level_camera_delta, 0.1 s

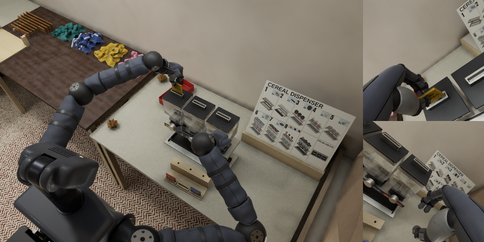R 81 935 599, 1 100 3, 58 -3 81, 35, tips 15 22 124, 24 71 125, 6 71 126, -10 40 66, -21 39 59. L -66 891 921, 0 100 -1, -60 -1 -80, 0, tips 15 -39 124, 24 -54 125, 6 -54 125, -10 -42 56, -22 -41 51. Base. Camera 1337, -4 78 62, 100 5 0

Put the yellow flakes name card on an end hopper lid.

R500500500500500500499t500500500m500500500r500500500l500500499 L500503500501500499500t501484494i498507497m500507497r500500500l500500500 B500500500
